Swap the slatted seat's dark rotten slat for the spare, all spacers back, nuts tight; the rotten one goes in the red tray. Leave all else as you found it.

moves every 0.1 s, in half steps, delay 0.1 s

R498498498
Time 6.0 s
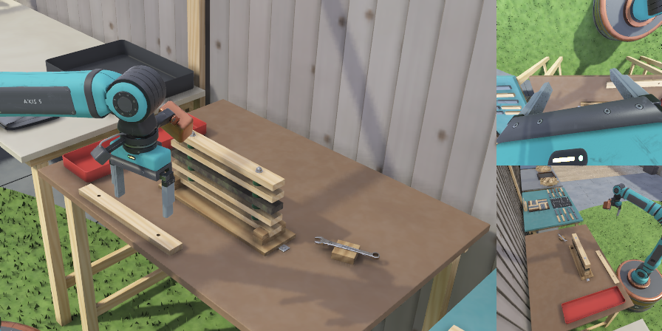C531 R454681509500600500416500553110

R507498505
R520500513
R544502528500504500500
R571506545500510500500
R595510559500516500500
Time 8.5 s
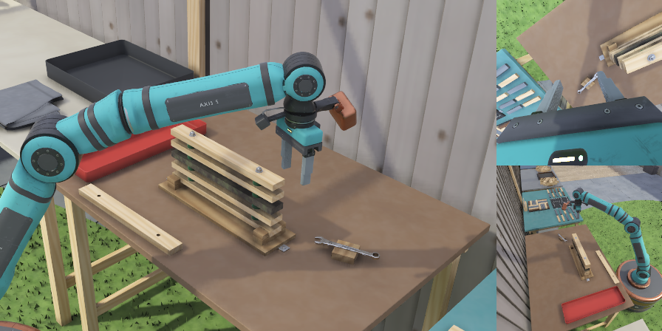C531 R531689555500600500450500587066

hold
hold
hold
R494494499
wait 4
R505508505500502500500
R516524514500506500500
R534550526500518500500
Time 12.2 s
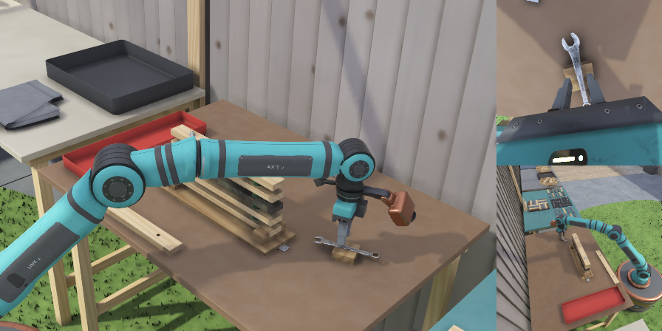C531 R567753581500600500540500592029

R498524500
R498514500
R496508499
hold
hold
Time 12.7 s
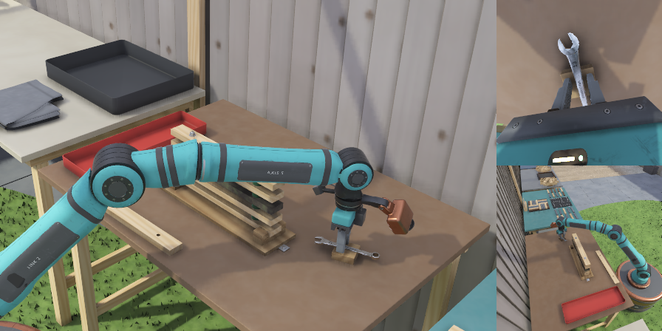C531 R567759581500600500540500592029

hold
R498498498
R498496498
hold
R498496498500500500477
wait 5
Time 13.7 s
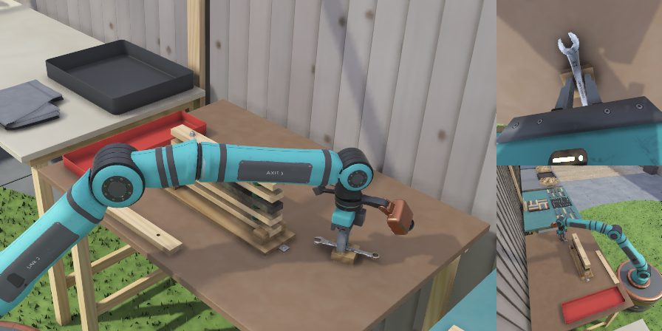C531 R567759581500600500540500592013

R498496500
hold
R498492500
R496480501
R496460501500502500500
R494426499500512500500
R490396499500526500500
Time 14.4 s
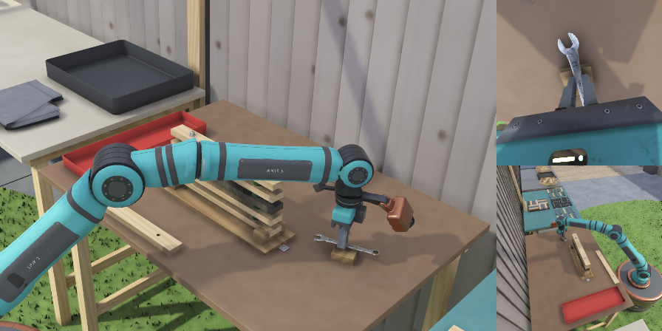C531 R567755581500600500540500592013

R480374499500542500500
R467364498500554500500
R449364499500560500500
R435370499500562500500
R415380500500562500500
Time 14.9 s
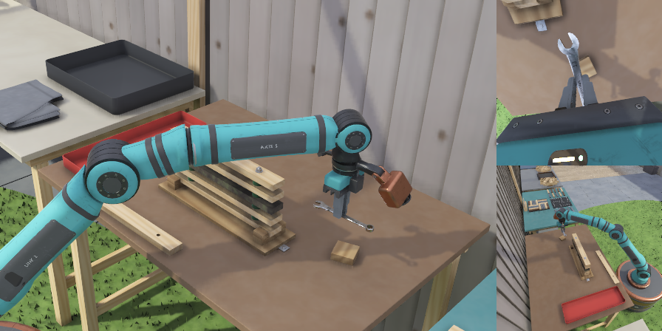C531 R562731581500600500568500573013

R401394500500562500500
R385412500500562500500
R373428502500564500500
R365446501500564500500
R361460501500562500500
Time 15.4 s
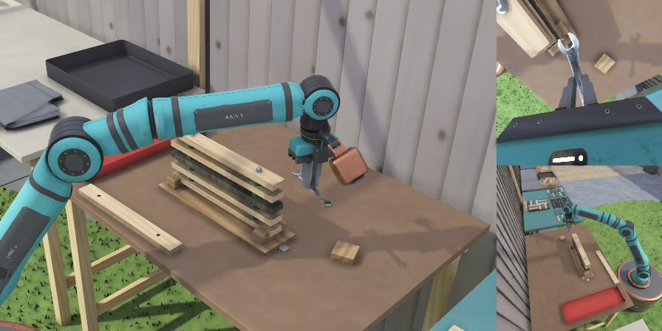C531 R540712581501600500593499536013

R367480500498556502500
R379496501498546502500
R409512499500532502500
R439520498500518500500
R467520498500508500500
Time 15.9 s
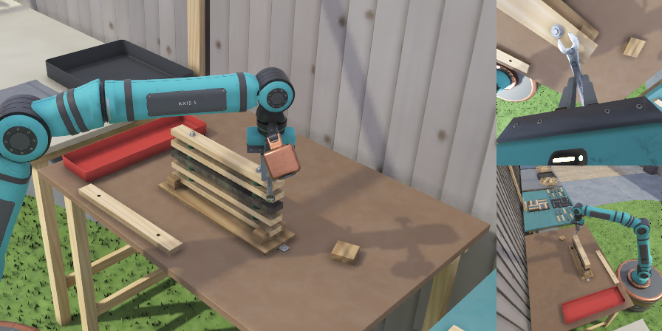C531 R515710582500600500600500501013

R486518500
R494510499
R496508499
hold
hold
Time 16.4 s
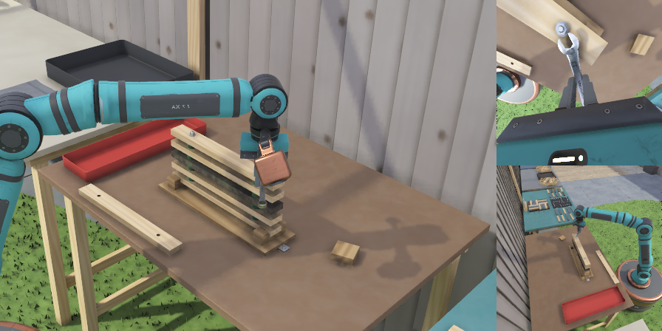C531 R514714582500600500600500500013

hold
R498496500
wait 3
R496502503500502500500
R495506507500506500500
R494506513
R493502519
R493498519
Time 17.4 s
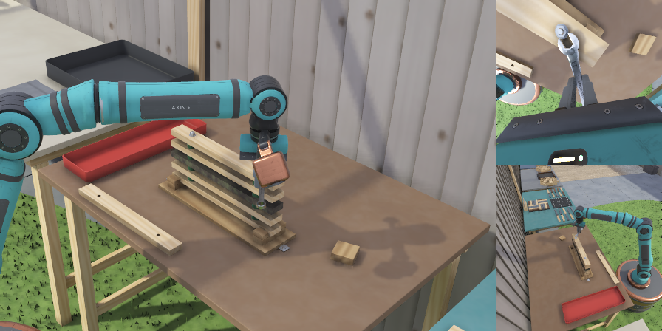C531 R514715583500600499600500497013

R493498521
R493498521
R493496521
R494496513
hold
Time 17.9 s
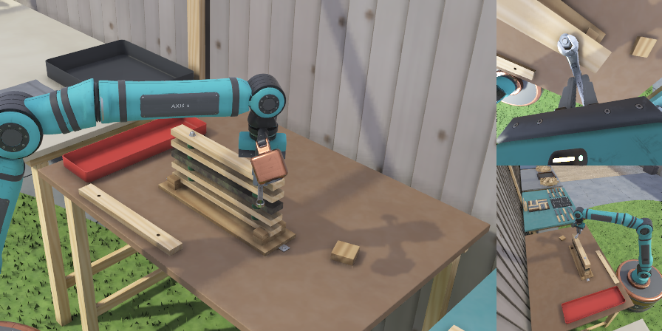C531 R513715586500600499600500497013

hold
R502496500502490500500
R508496499500480500500
R516496500500468500500
R521496503500460500500
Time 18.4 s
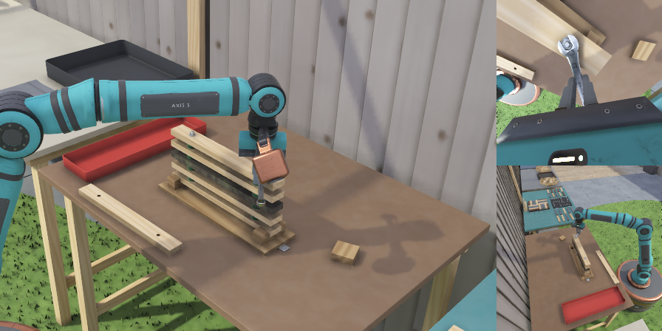C531 R513715587500600500600500502013

R525496505500452498500
R527496506499448496500
R528496510499448496500
R528496512501448496500
R528494514502448498500
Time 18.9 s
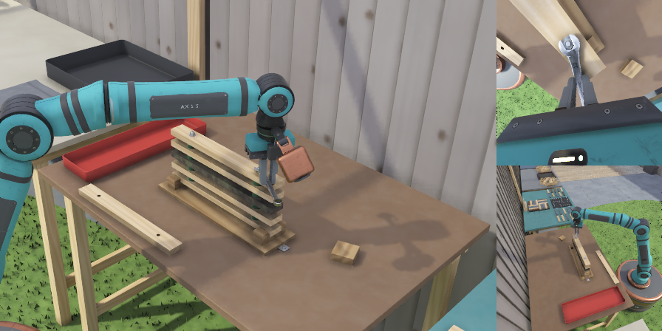C531 R518715587499600500595501532013

R526494515502448498500
R525494517502448498500
R523494519501448496500
R521494521501448496500
R519494522501450496500
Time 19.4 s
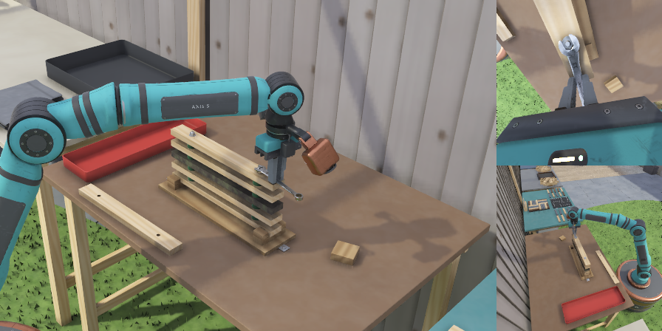C531 R523715591499600500576501564013

R517496524502450498500
R516496526502450498500
R514496526502448498500
R512496527502448498500
R510496527502450498500
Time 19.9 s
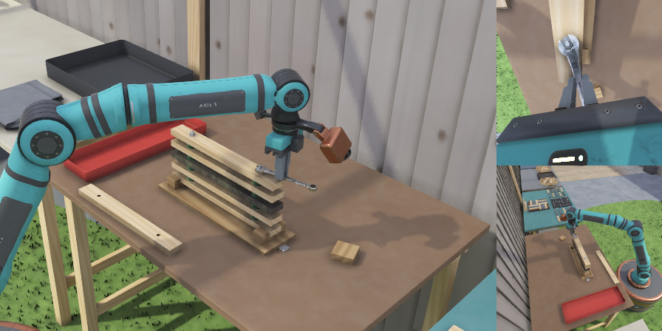C531 R527715595499600500549501587013

R508496527502450498500
R506496529502450498500
R504496528501450496500
R501496522501462496500
R500496516502474498500
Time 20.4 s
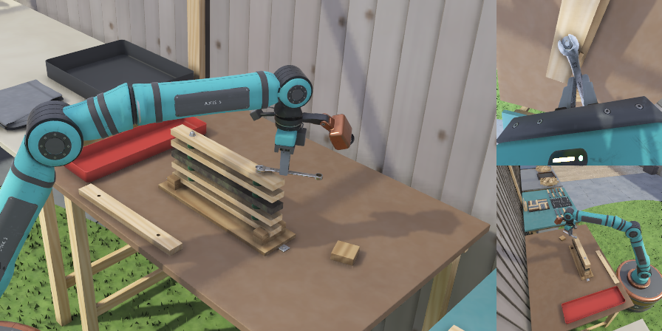C531 R528715601499600500514500599013

hold
hold
hold
hold
R510494503500500498500
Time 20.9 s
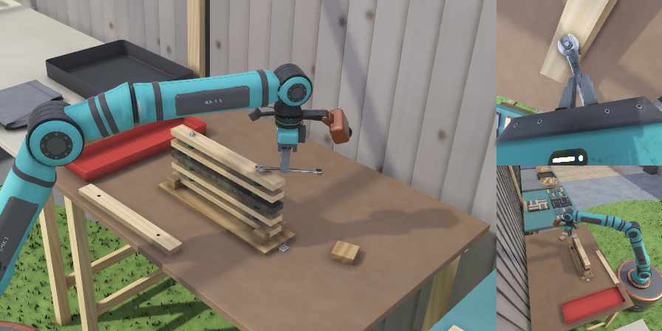C531 R528715603499600500503500600013

R521490507
R523478507
R509466509
R479454521500506500500
R447452540500514498500
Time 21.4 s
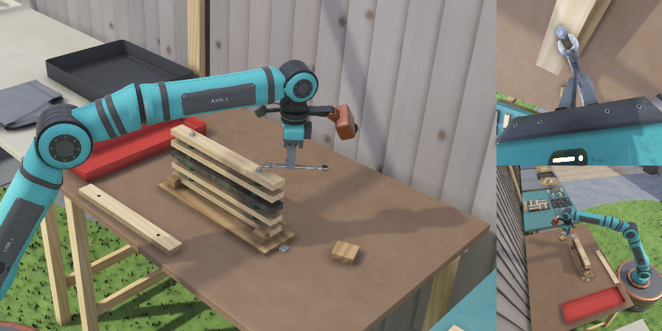C531 R532712604500600500503500600013

R416462560500524500500
R393472575500532500500
R382486583500536500500
R379492588500538500500
R377498588500538500500
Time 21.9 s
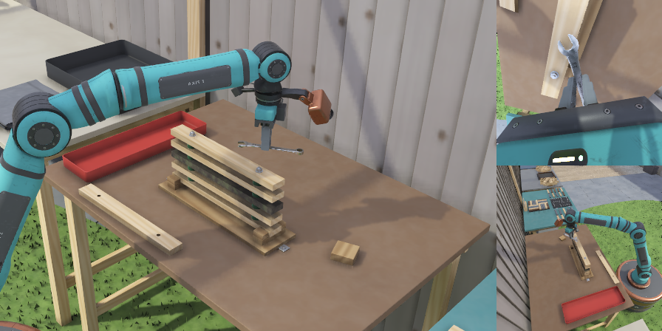C531 R514706618500600500522500598013

R379502588502538500500
R384508583502536500500
R393514575502534500500
R417520558500524500500
R441524541500516500500
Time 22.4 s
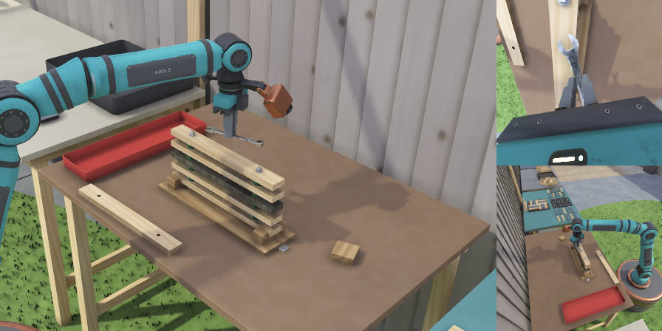C531 R489709637501600500548500588013

R467522521
R481518511
R490512503
R496508501
hold
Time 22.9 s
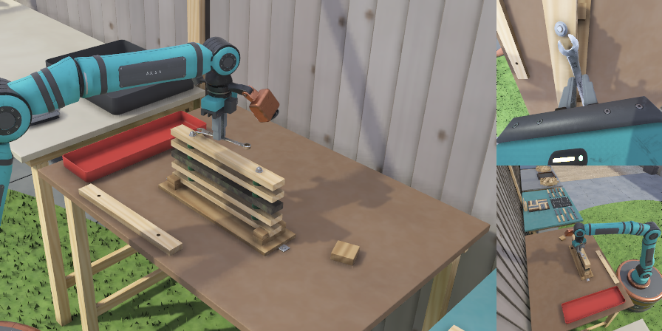C531 R485713640500600500551500586013

hold
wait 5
R492502501500502500500
R486506502
R478506505
R477502505
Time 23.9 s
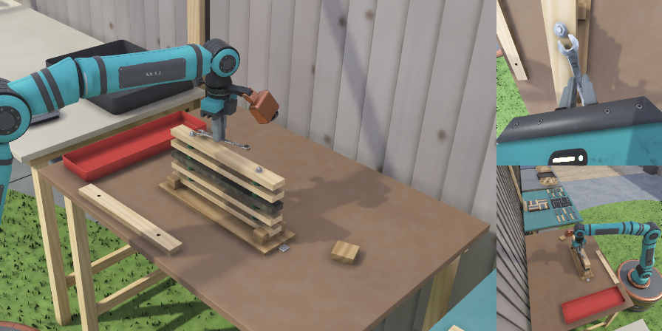C531 R485714640500600500551500586013

R477498505
R478496505
R484496504
R488498502
R492498501
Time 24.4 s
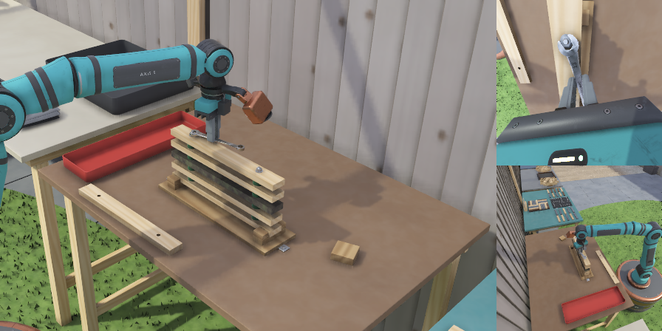C531 R481715641500600500551500586013

hold
R496496501
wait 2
R499496504500492500500
R501496510500482502500
R504496518500468502500
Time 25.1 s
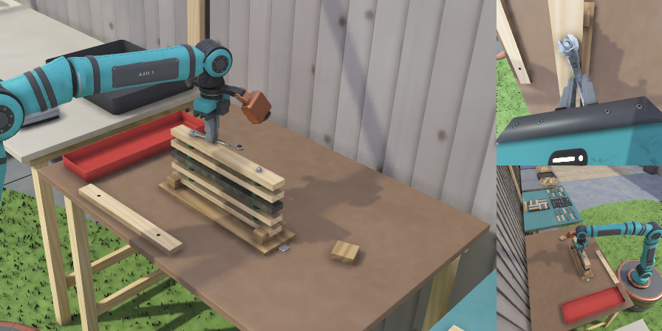C531 R481715641500600500549500587013

R505496522502460500500
R506498527502452500500
R504498532502448500500
R502498532502446500500
R500498532504446499500
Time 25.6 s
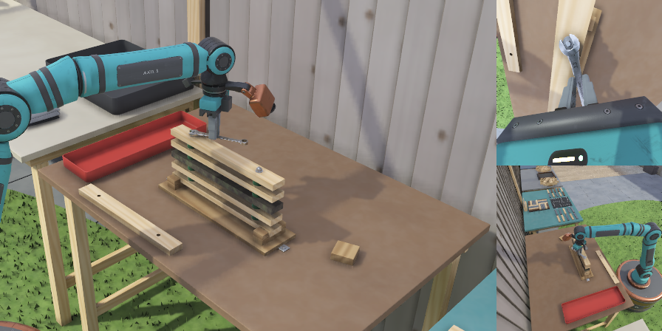C531 R482715645499600499526501597013

R497498533504448499500
R495498533504448499500
R493498533502448500500
R490498532502448500500
R488498532502448500500
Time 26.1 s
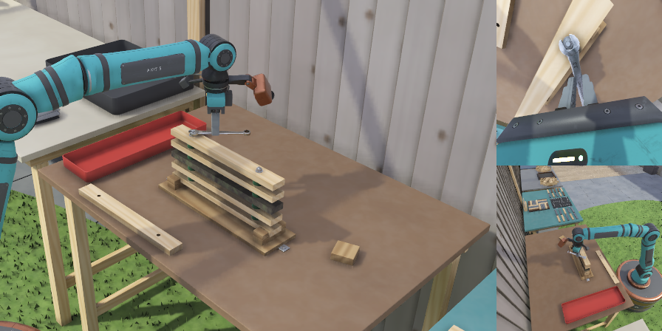C531 R482715650500600499489501599013

R486498530504448499500
R484498529504448499500
R482498527502448502500
R479498525502448502500
R477498525502448502500
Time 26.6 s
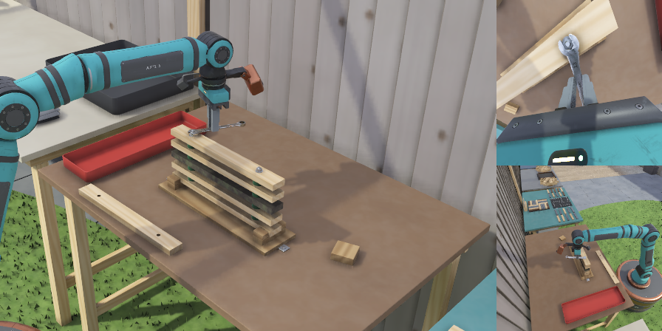C531 R480715656501600499454501589013

R477496523502450502500
R475496522502450502500
R474496520502450502500
R474496518502452500500
R478496513502462500500
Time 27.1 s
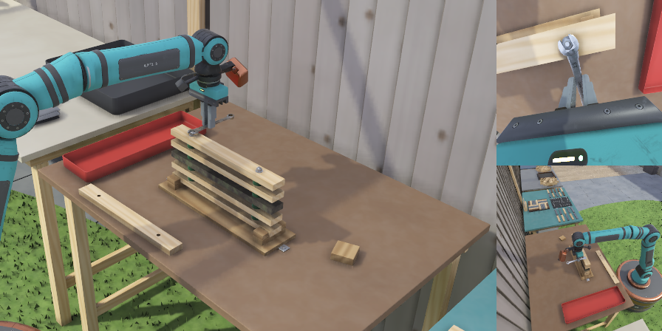C531 R476715661500600499425500567013

R483496508500474500500
R488496504500486502500
hold
hold
hold
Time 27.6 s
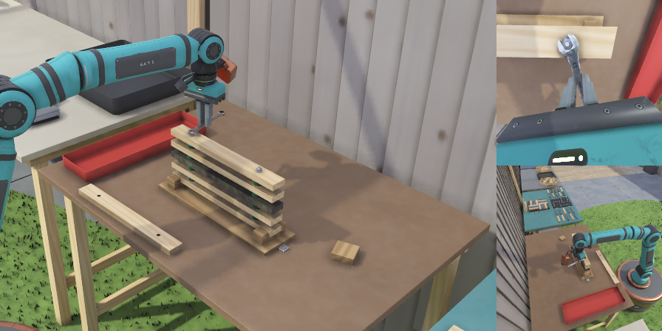C531 R474715662500600500414500552013

R498496512
R501492522
R502480526
R505466522
R508444503502502500500
